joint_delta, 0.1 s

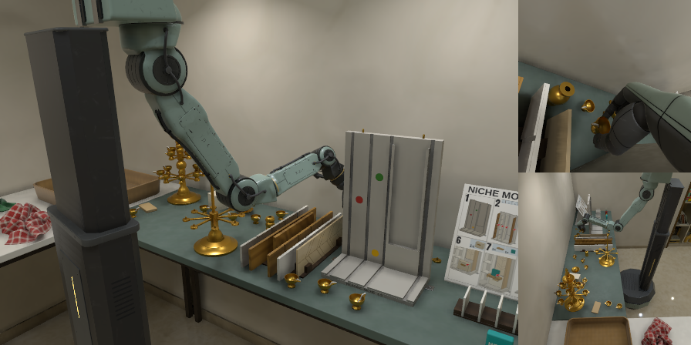R joints 6 25 78 -26 -72 16, 717 -150 905, -12 -26 -96, 90 -44 1, 18, tips 20 30 148, 20 83 149, 8 52 78, -14 50 70. Torso joints 728. Base. Camera -402 -903 1484, 63 72 -29, 74 -67 -3

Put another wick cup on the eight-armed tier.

R470514566510433426485t501508498i501492498m500501499r500500499
